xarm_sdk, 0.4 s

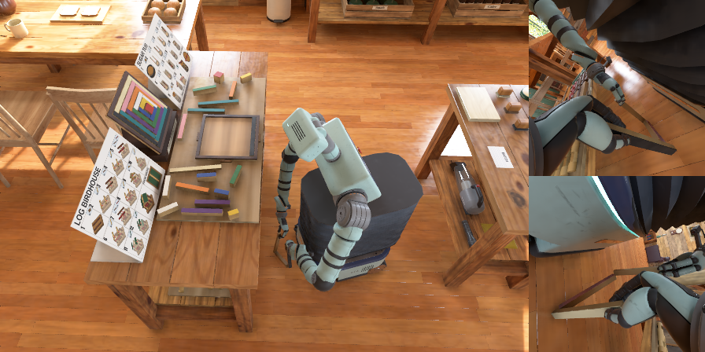R 335 -103 180, 41 16 -90, -21 98 8, 8, tips 12 29 104, 16 49 105, 3 50 105. L 328 48 269, 10 2 -99, -3 100 2, 8, tips 12 -26 105, 16 -46 105, 3 -47 105. Base. Camera 654 821 2048, -15 -58 -80, -97 25 -1
right.set_servo_cartesian([334.7, -103.2, 180.2, 175.0, 25.8, -170.2])
right.set_gripper_position(79)
right.move_thumb(12.1, 29.4, 104.2)
right.move_index(16.1, 49.3, 105.0)
right.move_middle(3.1, 49.7, 105.0)
left.set_servo_cartesian([328.3, 47.6, 268.6, 178.8, 5.8, -178.6])
left.set_gripper_position(85)
left.move_thumb(11.8, -26.0, 104.6)
left.move_index(16.3, -45.8, 105.0)
left.move_middle(3.2, -47.5, 105.2)
base.move(0.0, 0.0, 0.0)

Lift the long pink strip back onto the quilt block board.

right.set_servo_cartesian([335.2, -103.6, 178.2, 175.0, 25.7, -170.2])
right.set_gripper_position(0)
right.move_thumb(15.9, 48.5, 97.1)
right.move_index(16.9, 37.1, 100.1)
right.move_middle(3.6, 43.2, 102.0)
left.set_servo_cartesian([332.0, 30.1, 289.3, 180.2, 5.9, -178.7])
left.set_gripper_position(0)
left.move_thumb(14.8, -48.3, 96.5)
left.move_index(16.9, -35.1, 100.1)
left.move_middle(3.8, -42.5, 102.7)
base.move(-0.1, 0.0, 0.0)
